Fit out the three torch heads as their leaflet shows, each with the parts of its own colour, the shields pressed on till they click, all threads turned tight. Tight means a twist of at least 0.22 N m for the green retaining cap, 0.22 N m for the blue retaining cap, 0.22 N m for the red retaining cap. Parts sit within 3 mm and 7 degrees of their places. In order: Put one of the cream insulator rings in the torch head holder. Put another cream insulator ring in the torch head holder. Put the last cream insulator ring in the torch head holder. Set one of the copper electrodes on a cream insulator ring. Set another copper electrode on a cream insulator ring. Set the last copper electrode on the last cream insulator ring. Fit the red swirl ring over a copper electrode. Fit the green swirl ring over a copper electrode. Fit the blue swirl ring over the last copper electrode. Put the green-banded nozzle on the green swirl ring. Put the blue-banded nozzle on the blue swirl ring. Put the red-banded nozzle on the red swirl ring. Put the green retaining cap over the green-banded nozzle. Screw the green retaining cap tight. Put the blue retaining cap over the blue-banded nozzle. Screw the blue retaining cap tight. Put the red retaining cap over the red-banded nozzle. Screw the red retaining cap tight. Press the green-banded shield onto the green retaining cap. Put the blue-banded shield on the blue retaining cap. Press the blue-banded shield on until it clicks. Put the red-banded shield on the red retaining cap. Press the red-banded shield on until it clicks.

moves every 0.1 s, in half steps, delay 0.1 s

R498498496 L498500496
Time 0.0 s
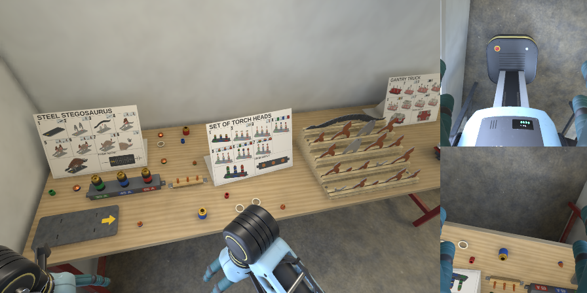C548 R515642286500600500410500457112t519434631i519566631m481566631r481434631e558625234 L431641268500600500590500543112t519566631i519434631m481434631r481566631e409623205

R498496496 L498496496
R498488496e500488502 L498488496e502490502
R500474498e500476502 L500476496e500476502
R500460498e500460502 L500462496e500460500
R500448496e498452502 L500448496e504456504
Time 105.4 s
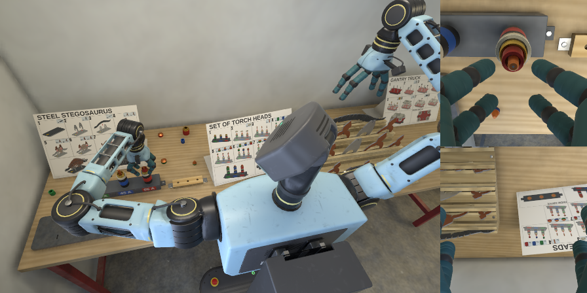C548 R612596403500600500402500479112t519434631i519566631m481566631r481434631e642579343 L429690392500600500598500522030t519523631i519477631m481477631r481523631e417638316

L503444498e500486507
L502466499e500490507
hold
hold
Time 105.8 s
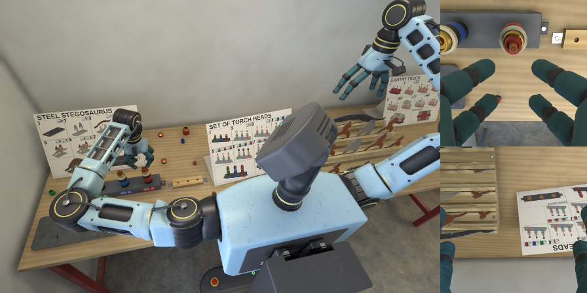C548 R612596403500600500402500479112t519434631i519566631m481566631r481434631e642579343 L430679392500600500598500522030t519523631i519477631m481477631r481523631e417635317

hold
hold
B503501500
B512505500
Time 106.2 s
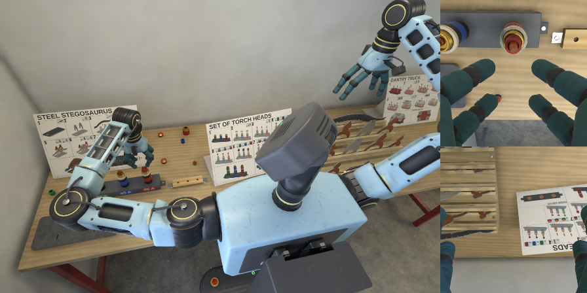C548 R612596403500600500402500479112t519434631i519566631m481566631r481434631e642579343 L429679392500600500598500522030t519523631i519477631m481477631r481523631e417635317

B525511500
B536516500
B544519500
B547520500
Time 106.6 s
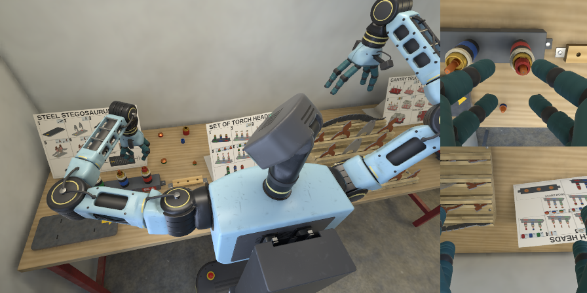C548 R605596413499600500402500479112t519434631i519566631m481566631r481434631e636579352 L423678402500600500598500522030t519523631i519477631m481477631r481523631e410635326

B547520500
B542518501
B533514501
B521509500
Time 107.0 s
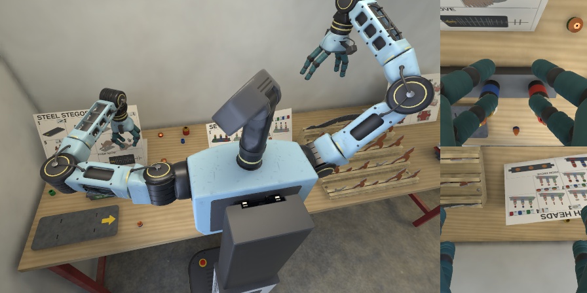C548 R592596431500600500402500479112t519434631i519566631m481566631r481434631e623579370 L410679419500600499598500522030t519523631i519477631m481477631r481523631e398635343

B509504499
hold
hold
hold
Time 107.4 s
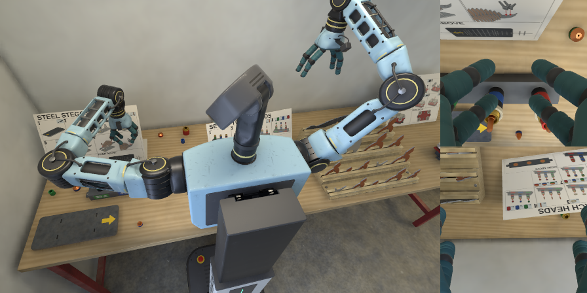C548 R590596434500600500402500479112t519434631i519566631m481566631r481434631e620579374 L407679423500600500598500522030t519523631i519477631m481477631r481523631e394635348

hold
hold
hold
hold
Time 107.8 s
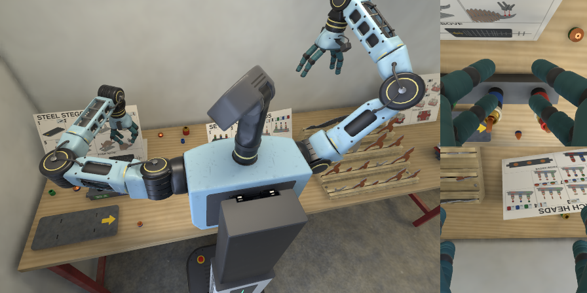C548 R590596435500600500402500479112t519434631i519566631m481566631r481434631e619579375 L407679423500600500598500522030t519523631i519477631m481477631r481523631e394635349

hold
hold
hold
hold
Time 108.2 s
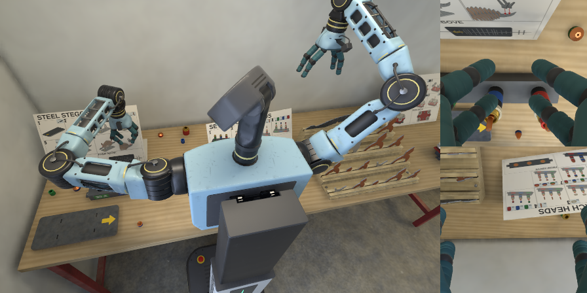C548 R590596434500600500402500479112t519434631i519566631m481566631r481434631e619579374 L407679423500600500598500522030t519523631i519477631m481477631r481523631e394635348

L478500488500478500500t500503500i500498500m500497500r500503500
L454498475497456499500
L432498464496428498500m500498500
L420500460495410496500
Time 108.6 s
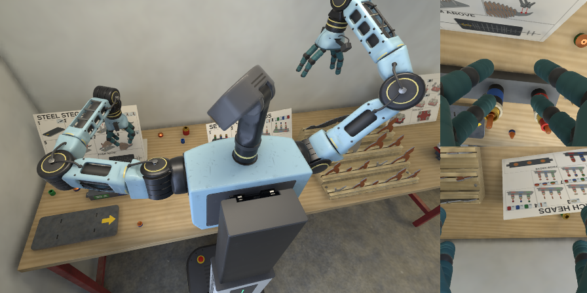C548 R590596435500600500402500479112t519434631i519566631m481566631r481434631e619579374 L402679421501600499593500538034t519525631i519475631m481475631r481525631e394635346

L417502459495398496500
L420502460495394496500
L424502462495394496500
L427502463497394495500
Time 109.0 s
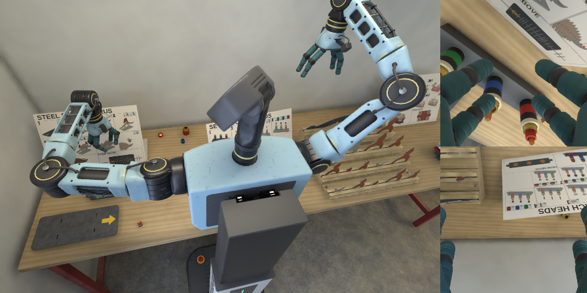C548 R590596434500600500402500479112t519434631i519566631m481566631r481434631e619579374 L388679414505600498553499585035t519526631i519475631m481475631r481526631e394634340

L431502465498394494500
L433502465499394496500
L436504466499394496500
L436504466501394494500
